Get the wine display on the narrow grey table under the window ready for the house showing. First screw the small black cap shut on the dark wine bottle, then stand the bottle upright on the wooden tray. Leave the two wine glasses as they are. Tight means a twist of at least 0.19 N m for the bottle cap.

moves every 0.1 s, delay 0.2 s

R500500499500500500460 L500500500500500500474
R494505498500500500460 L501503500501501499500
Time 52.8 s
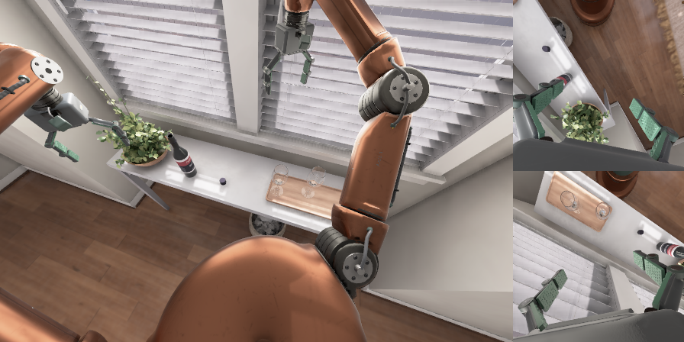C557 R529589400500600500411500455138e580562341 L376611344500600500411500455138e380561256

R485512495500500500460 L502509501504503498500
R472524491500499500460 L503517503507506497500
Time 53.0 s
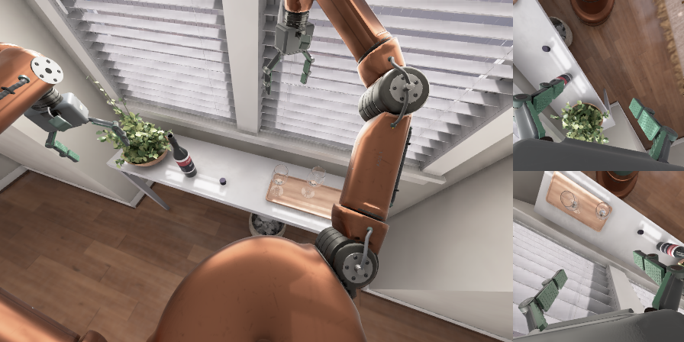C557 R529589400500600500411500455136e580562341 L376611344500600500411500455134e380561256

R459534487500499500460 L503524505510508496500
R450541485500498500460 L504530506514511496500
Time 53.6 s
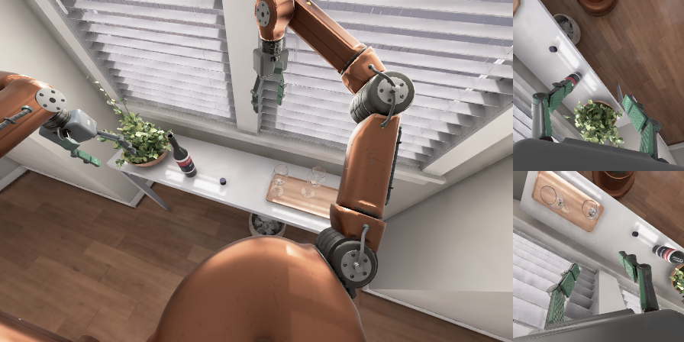C557 R511604395501600500412501453085e577566345 L378623346506599516406511469112e372566248

R443549482 L508542509521514496500
R443549482500498501500 L508542510521514497500
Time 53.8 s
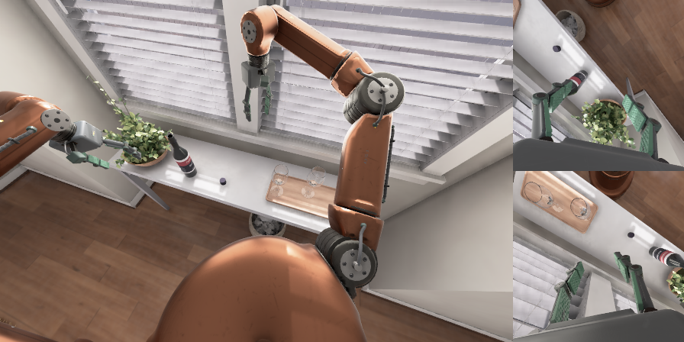C557 R502612392501600500412501453067e573567346 L379630348511596526404516478112e368569243

R444551483 L508543510522514498500
R446551483500498501500e465515511 L508542511522514498500
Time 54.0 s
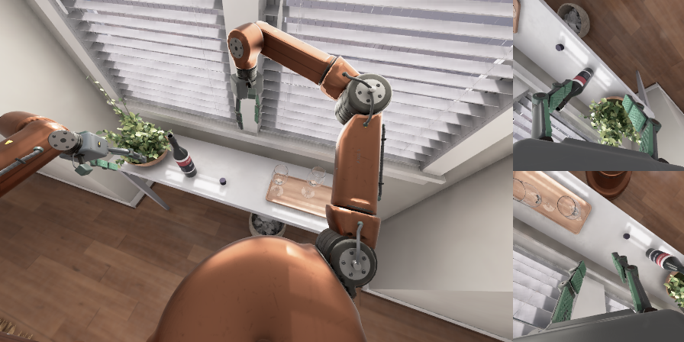C557 R492620389501600500412501452062e569569349 L380636350515592535403520488112e364573238

R448553484500498501500e463517510 L509541512523514499500e485527479
R450555484e463519510 L509540514524513500500e488527484
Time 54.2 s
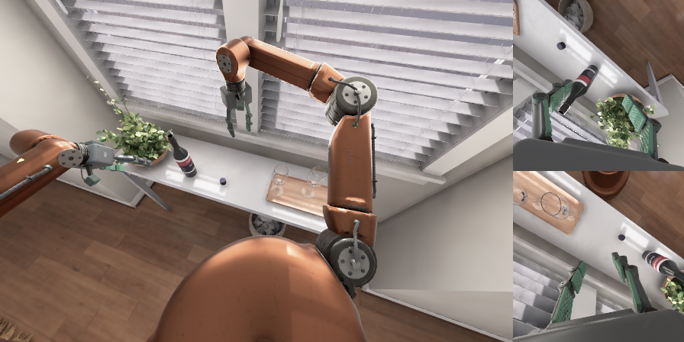C557 R483628386501600500413501451062e563572351 L381643351519588545402522498112e361578234

R452558486500498501500e463523510 L509540515524513501500e489528487
R456561487500498501500e465526509 L510539518525512501500e490530494
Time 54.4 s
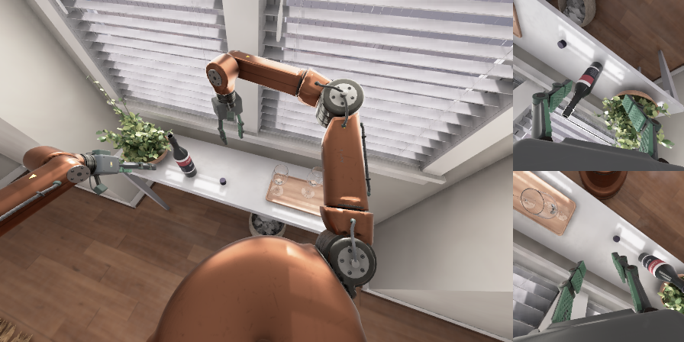C557 R475637384501600500413501450062e557574353 L383650353523581553403522508112e358582230

R461564488500498501500e468528508 L511537521525511502500
R469568490500498501500 L512533525525510503500
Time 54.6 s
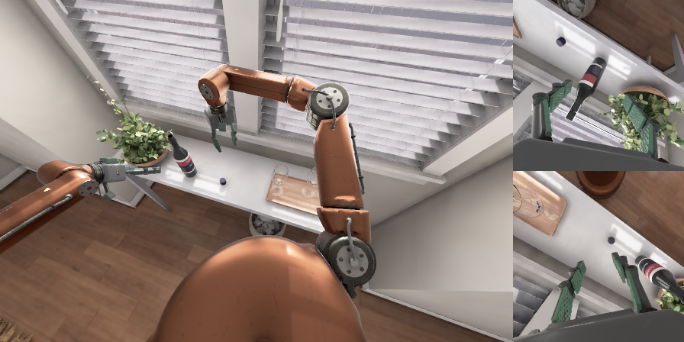C557 R467646382501600500414501450062e551578354 L384657356527574562404520518112e356586228

R476571493 L514530528524509503500
R483573495500498501500 L515525527522508503500
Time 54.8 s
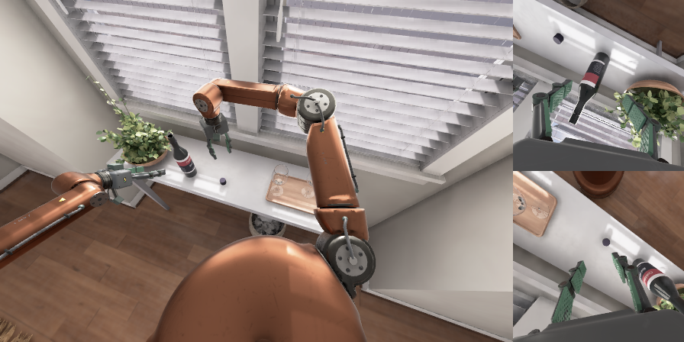C557 R461657380501600500414500449062e545583356 L386663360530565570405516526112e355591228

R487572497 L514521524519507502500
R490562497 L510516519515505502500
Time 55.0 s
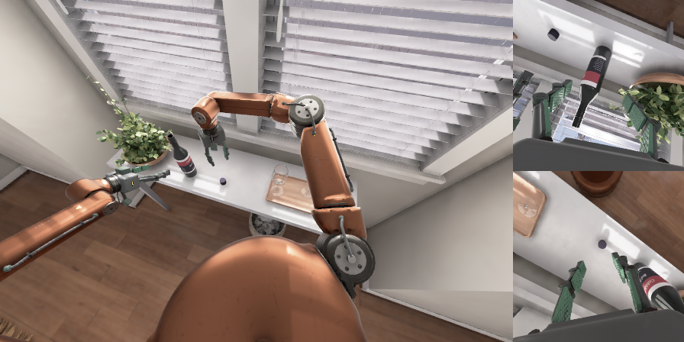C557 R457668379501600500415500448062e540588357 L388667364532557576406510533112e354597230

R493547497 L505510513511503501500
R497530498 L503507509508502501500
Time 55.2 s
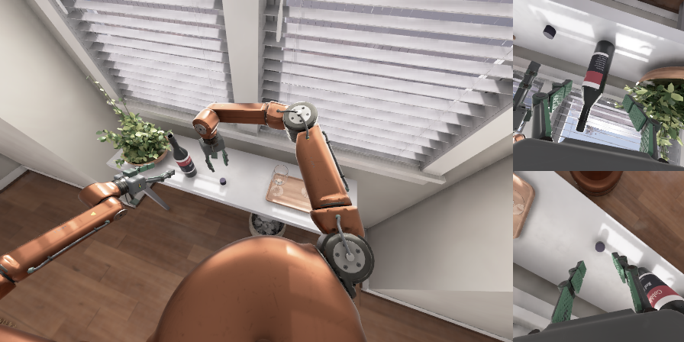C557 R455680378500600499415500447062e538594358 L390671368535549580407505537112e353606231

R499517499
L501502503
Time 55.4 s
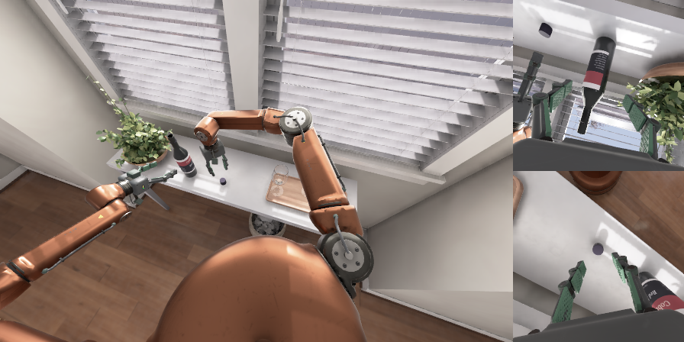C557 R453688378500600499415500447062e536599359 L391672370536545582408502539112e352614232

R500503500
L500501501501500500500
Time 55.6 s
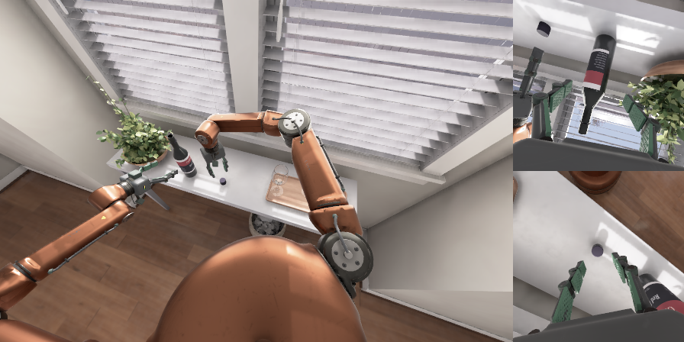C557 R453690378500600500415500447062e535601359 L391673371536543583408501540112e352618232

hold
R500500500500499500500
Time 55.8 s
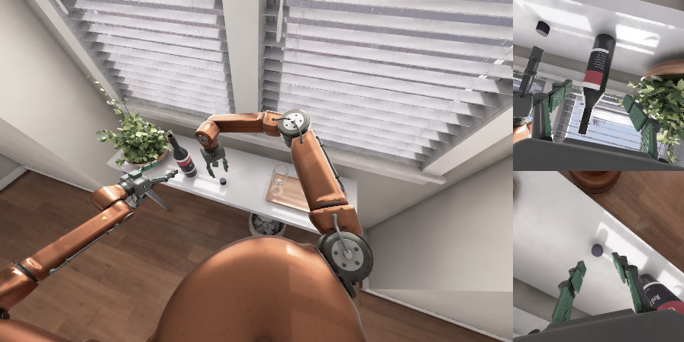C557 R453691378500600500415500447062e535602359 L391673371536543583408500540112e352619232

hold
hold
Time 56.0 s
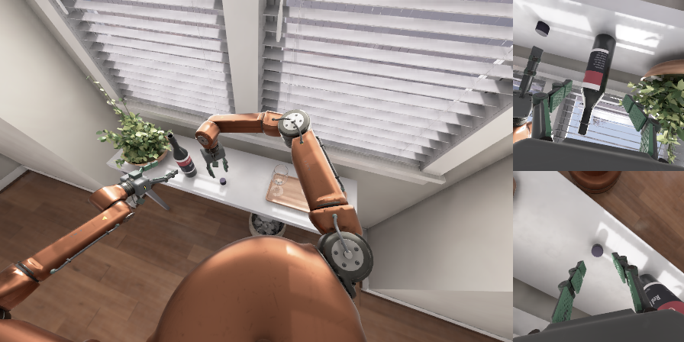C557 R453691378500600500415500447062e535602359 L391673371536542583408500540112e352619232

hold
hold
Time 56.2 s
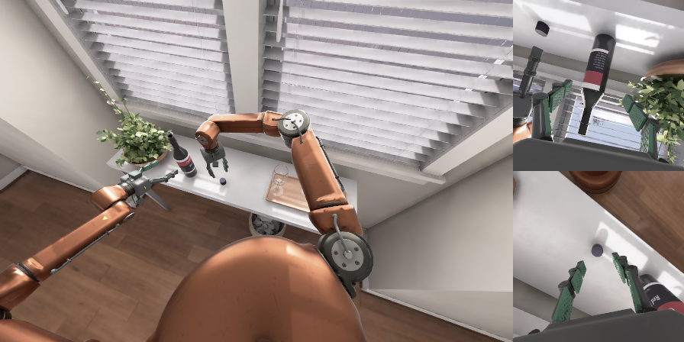C557 R453691378500600500416500446062e535602359 L391673371536542583408500540112e352620232

R501501499 L501499501
R501506499 L506501507
R502514498e498502500 L512504515
R502524498e496509501 L518508523
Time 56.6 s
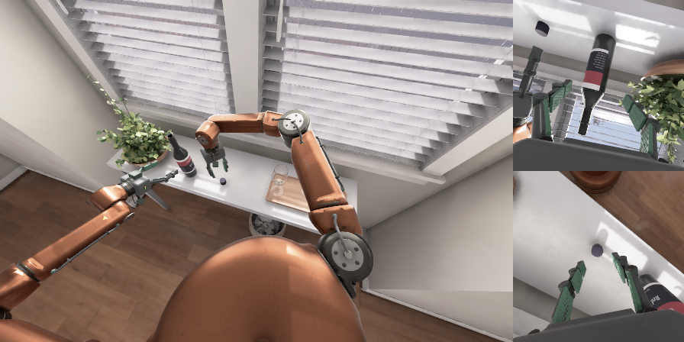C557 R453691378500600500416500446062e535602359 L391673372536542583408500540112e352620232

R502531498 L519510528500499500490
R502532498 L518513531
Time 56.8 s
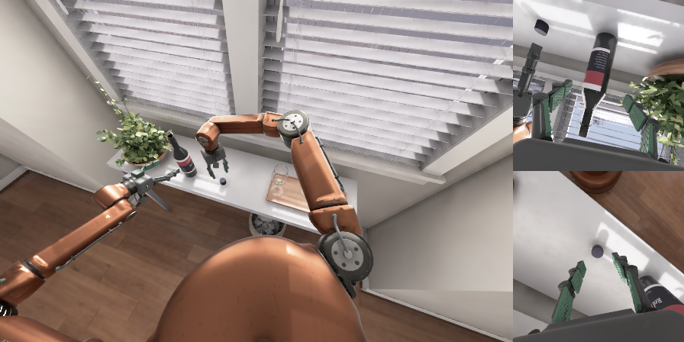C557 R453693378500600500416500446062e535603359 L394674374536542583408500540112e353621234

R502531498 L517514532
R501527499 L516514533
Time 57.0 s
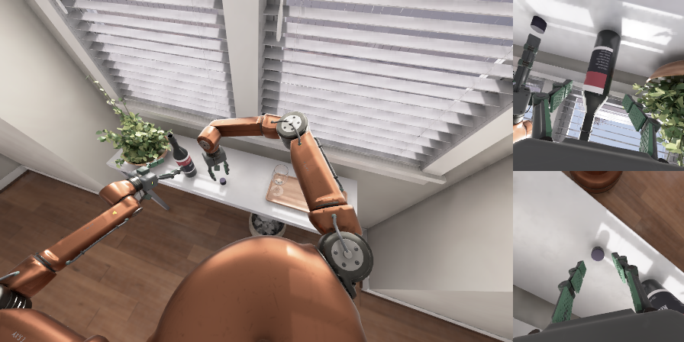C557 R454698377500600500416500446062e534604359 L397675378536542583408500540109e354625237

R501525499 L515516532
R500521500 L513514529
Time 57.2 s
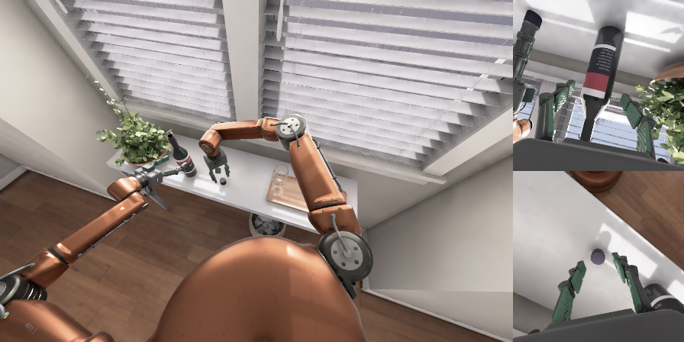C557 R454703377500600500416500446062e534607359 L399678384536542583408500540102e356629242

R500517499 L510512523
R500511499 L507507515
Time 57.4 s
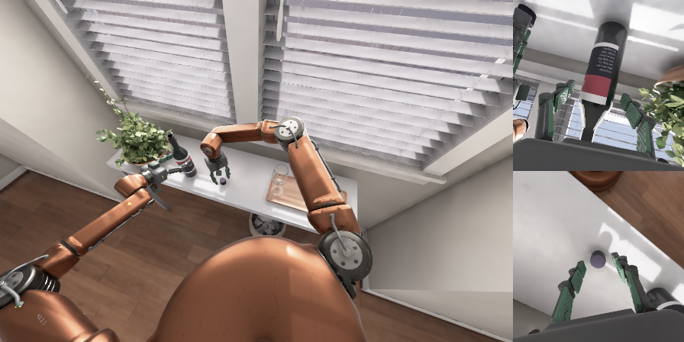C557 R454707376500600500416500446062e533609359 L402680389536542583408500540102e358632247

hold
hold
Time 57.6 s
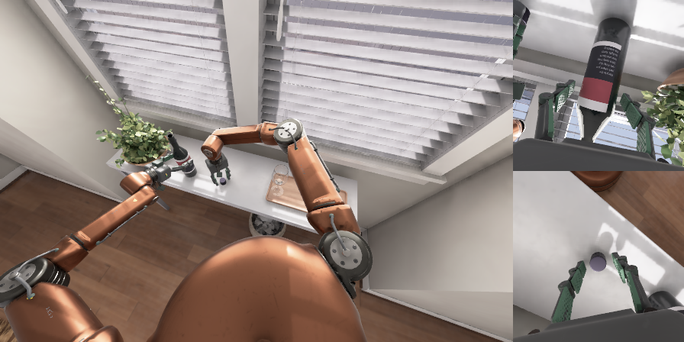C557 R454710376500600499416500446062e533611359 L404682393536542583408500540102e361634252

R500500500500500500460 L500499500500500500460
R500500500500500500460 L500499500500500500460
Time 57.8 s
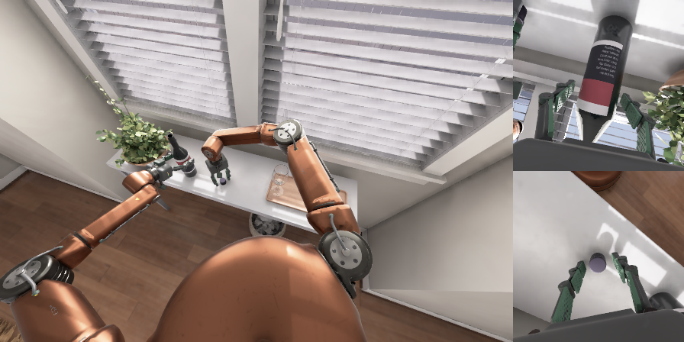C557 R454711376500600500416500446062e533612359 L404683394536542583408500539102e362635253

R500500500500500500460 L500499500500500500460
R501500500500500500460 L500500499500500500460
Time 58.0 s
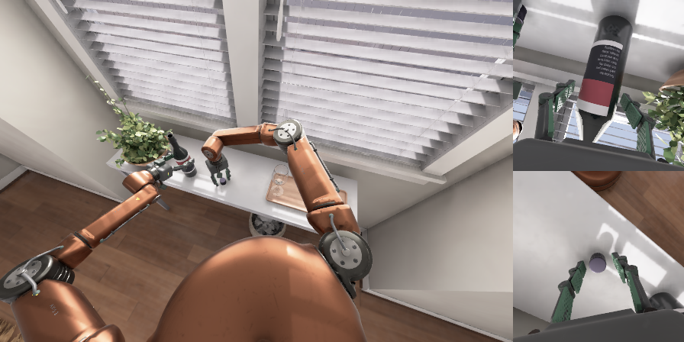C557 R454711376500600500416500446061e533612359 L404683394536542583408500539101e362635254

R501499500500500500460 L500500499500500500460
R501499500500500500460 L500500499500500500460
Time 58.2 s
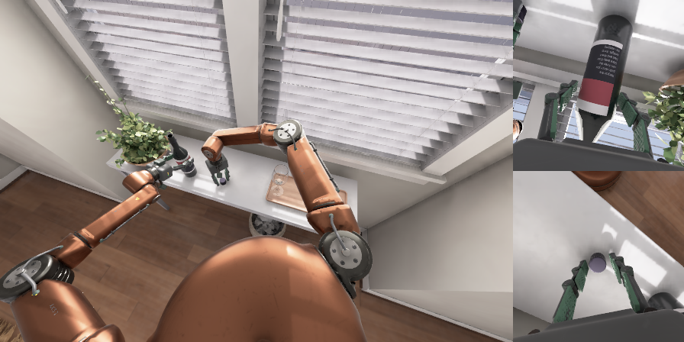C557 R454711376500600500416500446047e533612359 L404683394536542583408500539087e362635254

R500499499500500500466 L501499500500500500460
L501499500500500500490
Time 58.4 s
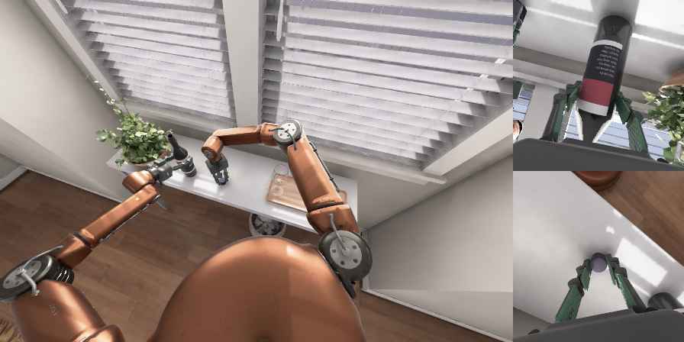C557 R454711377500600500416500446034e533612359 L404683394536542583408500539073e362635254

L501499500500500500490
R500500500 L501499500500500500490
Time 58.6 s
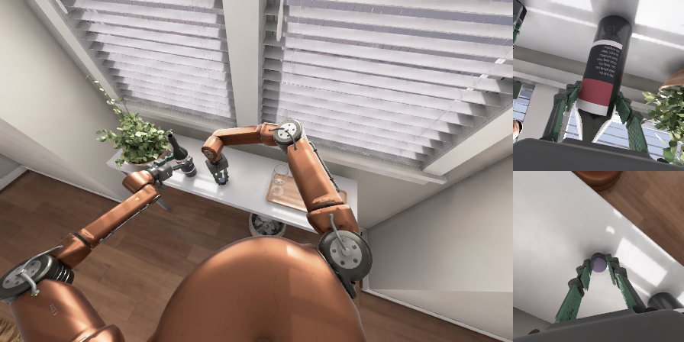C557 R454711376500600500416500446034e533612359 L404683394536542583408501539073e362635254

hold
hold
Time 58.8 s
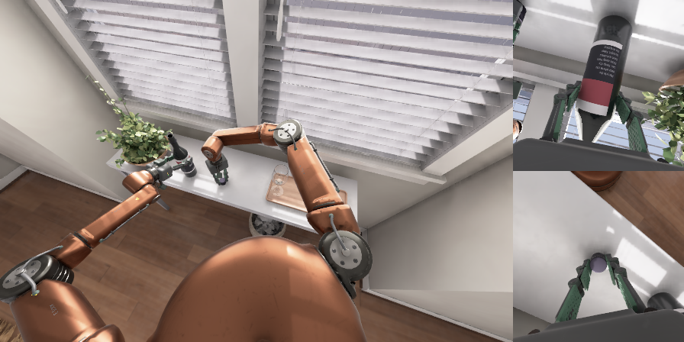C557 R454711376500600500416500446034e533612359 L404683394536542583408501539073e362635254

hold
hold
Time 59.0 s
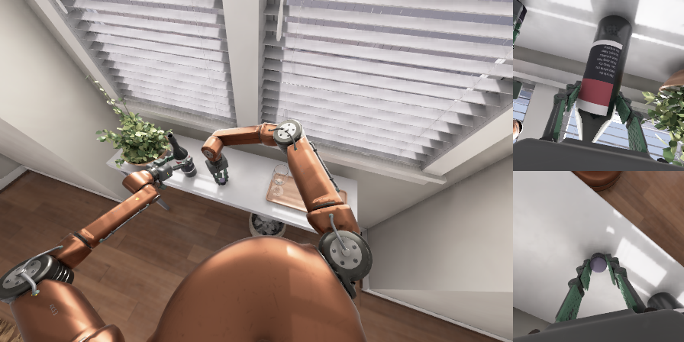C557 R454711376500600500416500446034e533612359 L404683394536542583408501539073e362635254

hold
R501487500
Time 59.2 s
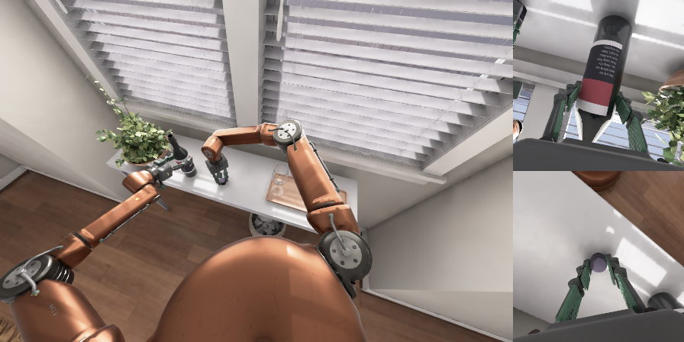C557 R454711376500600500416500446034e533612359 L404683394536542583408501539073e362635254

R501473500501499500500
R500452500
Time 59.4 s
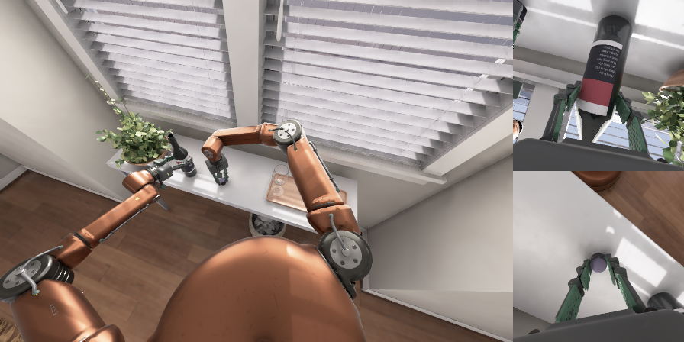C557 R454711376500600500416500446034e533612359 L404683394536542583408501539073e362635254

R500439499500498500500
R500429499499497500500e507461497
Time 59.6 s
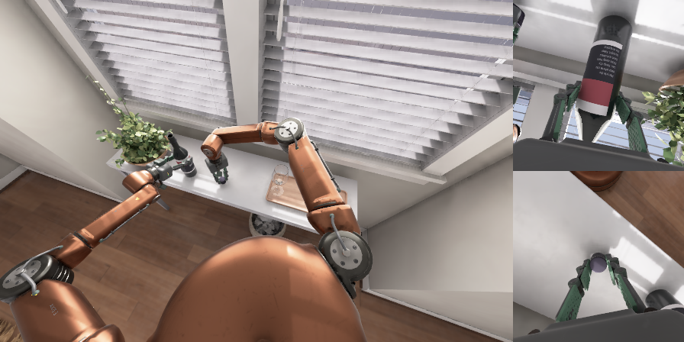C557 R454706376500600500416500446034e533610359 L404683394536542583408500539073e362634254

R500425500499497500500
R500423500500497500500
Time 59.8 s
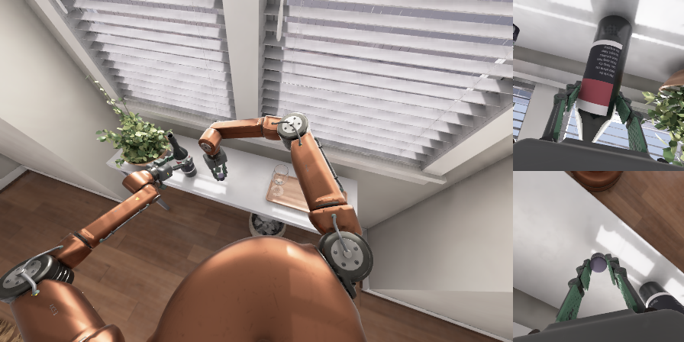C557 R454696377499600501416500445034e535605359 L404683394536542583408501539073e362635254

R500423499500497499500 L501498499
R501424500500497499500 L502494499
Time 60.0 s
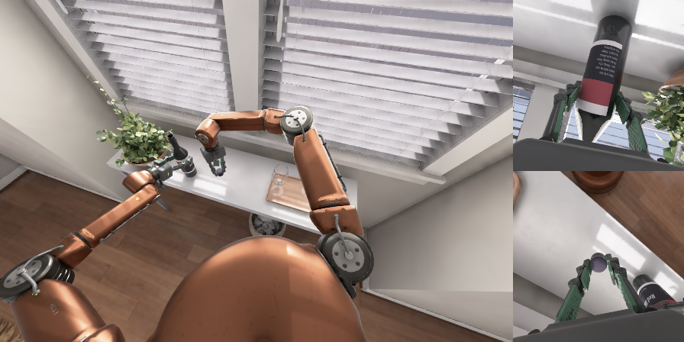C557 R454684377499600500418499443034e536599359 L404683394536542583408500539073e362635254

R500423499499497499500 L504489497
R500423499500497499500e499466489 L511487490
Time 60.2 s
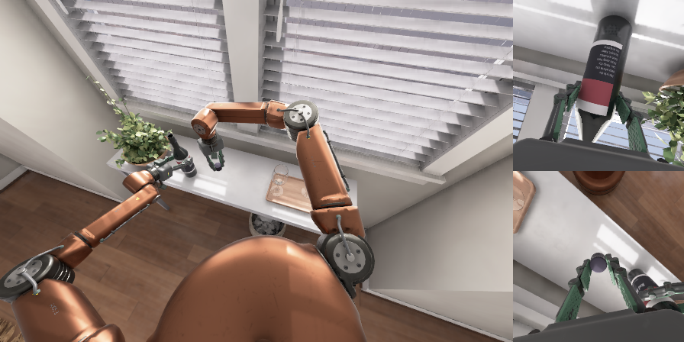C557 R454669377499600500419500442034e538590357 L404683394536542583408500539073e362635254

R497422498500497500500e494465487 L519486482
R490424498500497500500e485467485 L526488475
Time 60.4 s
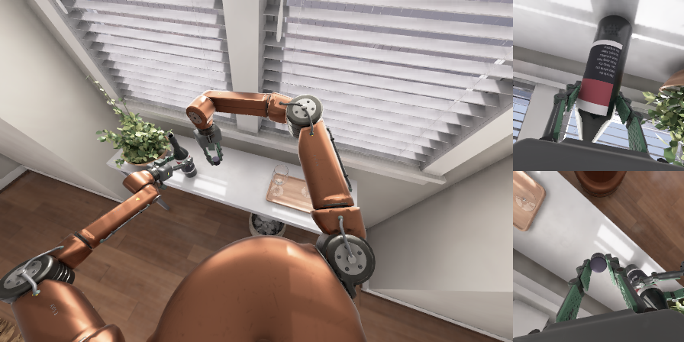C557 R454660376500600500419500441034e538588356 L405683393536543583408501539073e362635253

R480429497500497500500 L531491470
R462445496500496500500 L533493469
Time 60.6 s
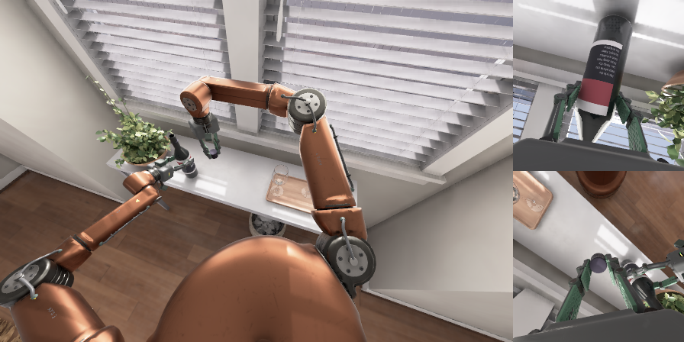C557 R453647376500600500420500439033e538582354 L408681391535544583408500539073e361636251

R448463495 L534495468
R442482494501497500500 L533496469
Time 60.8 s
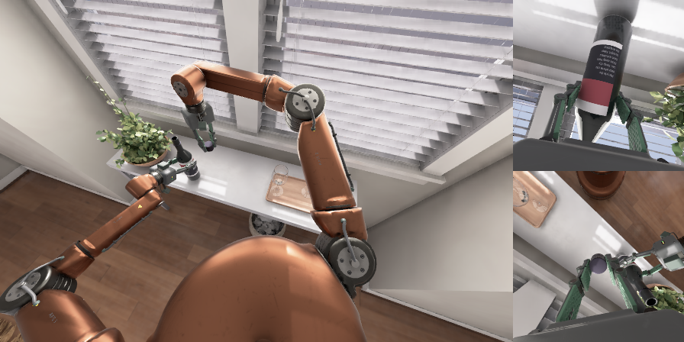C557 R450636377500600499421499438033e535577352 L412680386535543583408500539073e361641248

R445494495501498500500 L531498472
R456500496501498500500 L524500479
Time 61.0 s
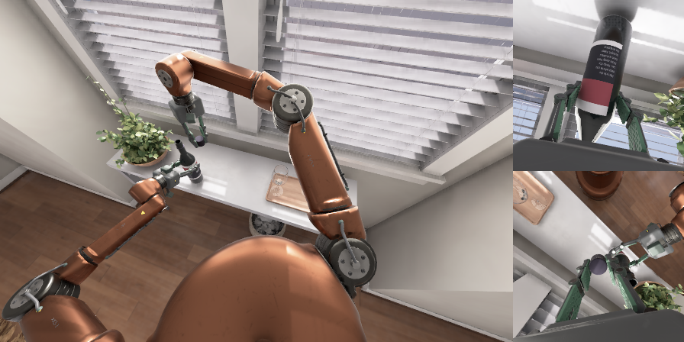C557 R441630376500600499423499437033e526576349 L418680381535543583408500539073e361646244

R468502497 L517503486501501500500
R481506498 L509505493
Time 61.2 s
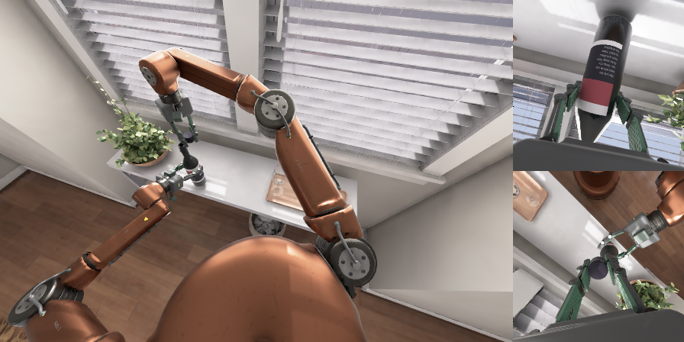C557 R431629375500600499424499435032e510578343 L424681376535543583408501539073e362652240

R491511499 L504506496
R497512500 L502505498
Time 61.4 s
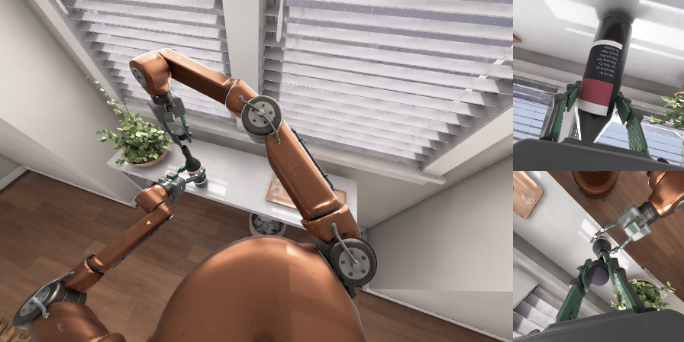C557 R427630375500600499424499435029e507579342 L425681375535543583408500539073e362654240

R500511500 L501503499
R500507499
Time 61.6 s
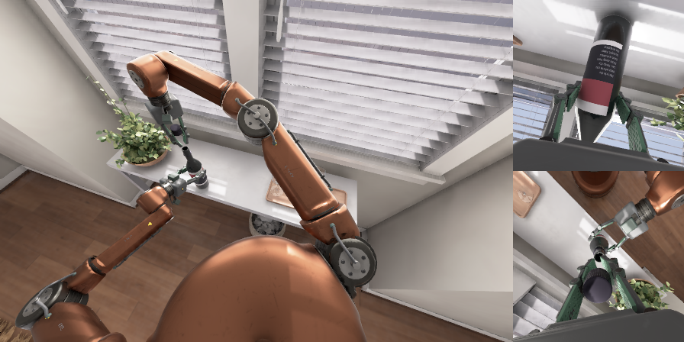C557 R426632375500600500424500435025e504580341 L425683374536543583408500539073e363655239

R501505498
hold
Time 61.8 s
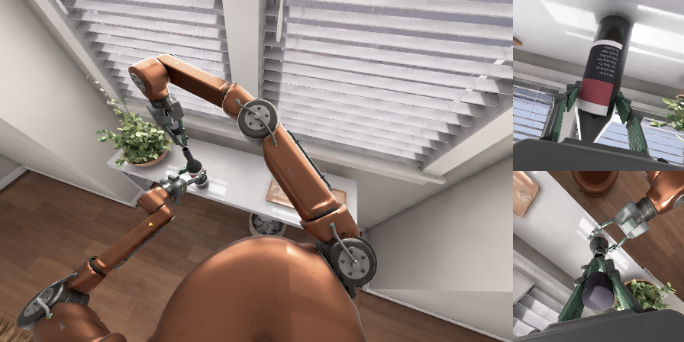C557 R426633375500600500424500435012e505581341 L425683374536542583408500540073e363656239

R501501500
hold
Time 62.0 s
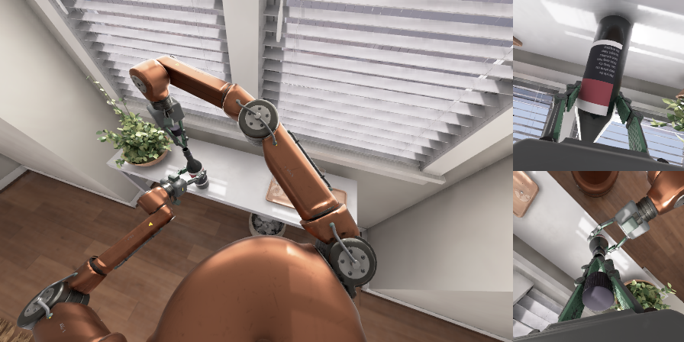C557 R426634375500600500424500435011e505582342 L425683374536542583408500540073e363656239

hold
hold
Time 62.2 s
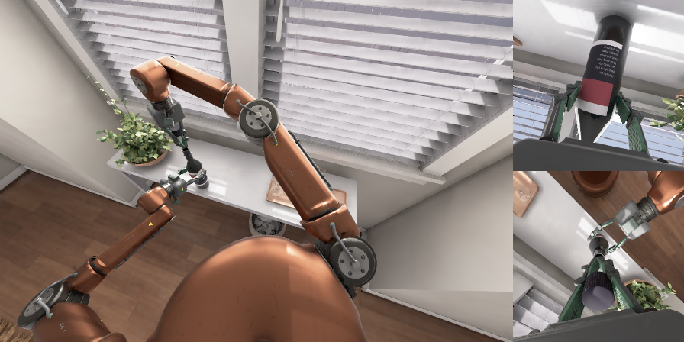C557 R426634375500600500424500435011e505582342 L425683374536542583408500540073e363656239

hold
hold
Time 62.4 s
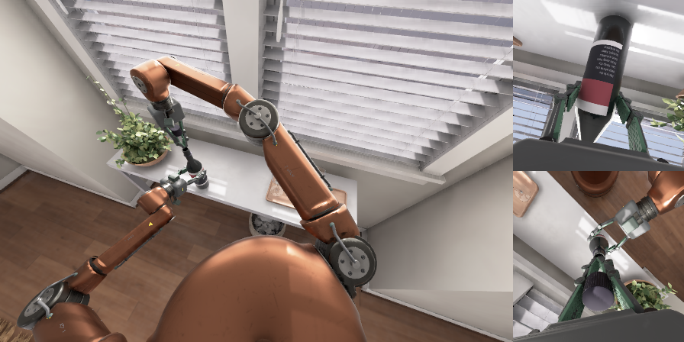C557 R426635375500600500424500435011e505582342 L425683374536542583408500540073e363656239

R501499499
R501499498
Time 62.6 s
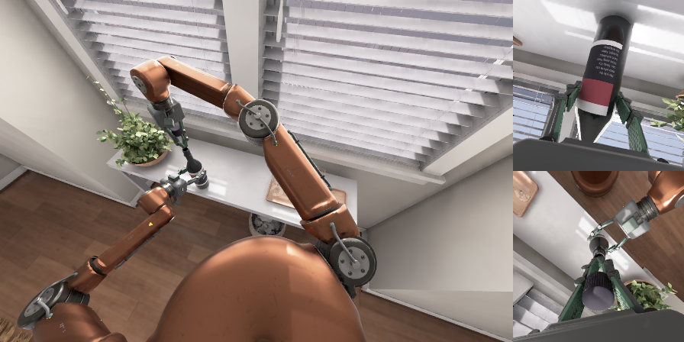C557 R426635375500600500424500435011e505582342 L425683374536542583408500540073e363656239

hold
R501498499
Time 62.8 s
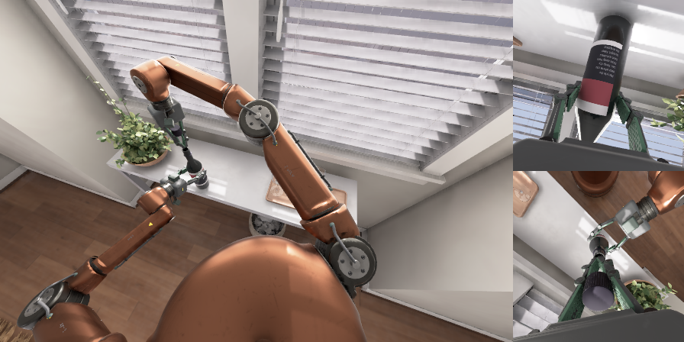C557 R426635375500600500424500435011e505582342 L425683374536542583408500540073e363656239

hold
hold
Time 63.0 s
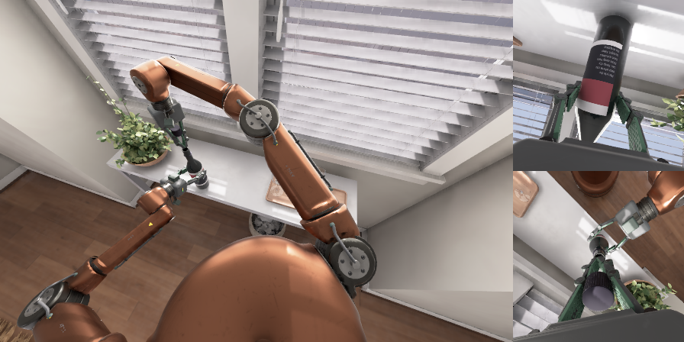C557 R426634375500600500424500435011e505582342 L425683374536542583408500540073e363656239

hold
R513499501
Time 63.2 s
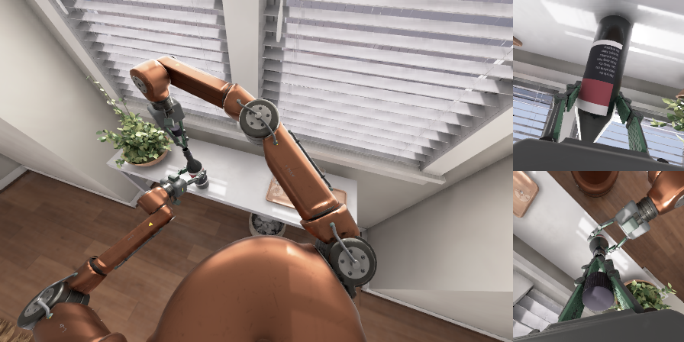C557 R426634375500600500424500435011e505582342 L425683374536542583408500540073e363656239

R526499503
R544499506
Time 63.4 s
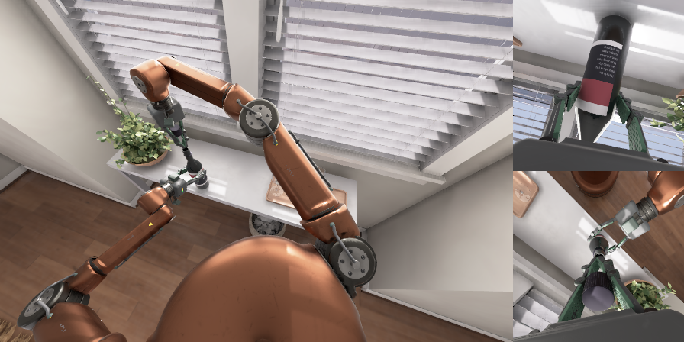C557 R426634375500600500424500435011e505582342 L425683374536542583408500540073e363656239

R556499507
R563502508e567487520
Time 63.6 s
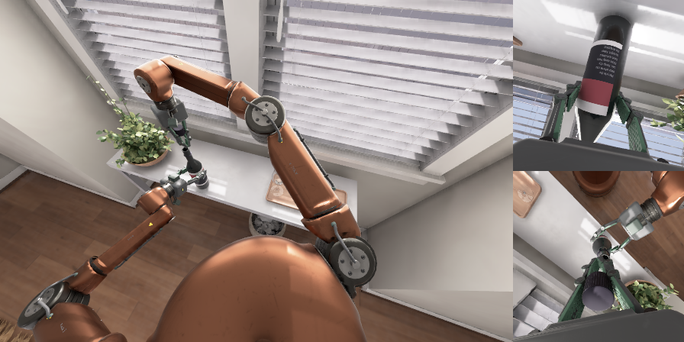C557 R430634375500600500424500435011e509581344 L426683375536542583408500540073e363656239

R564506508e567492517
R561518507e562498514
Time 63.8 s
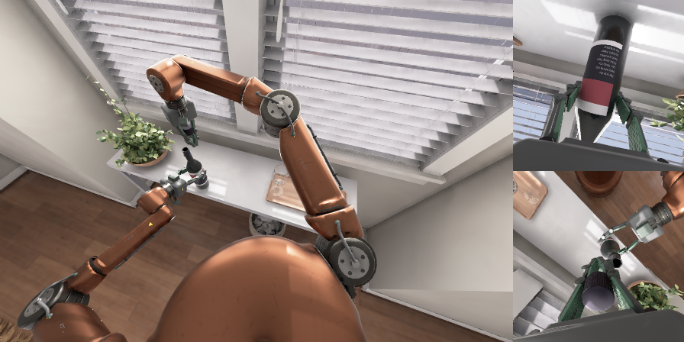C557 R439634377499600501424500435011e518579347 L425683374536542583408500540073e363656239

R554530506
R543544505
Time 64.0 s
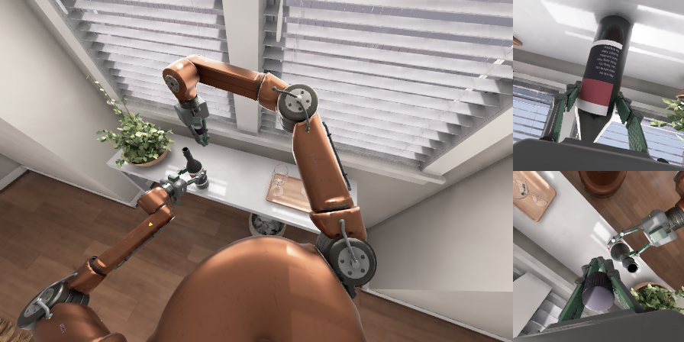C557 R449635378499600501424500435011e530576350 L425683374536542583408500540073e363656239

R531554504
R520560502
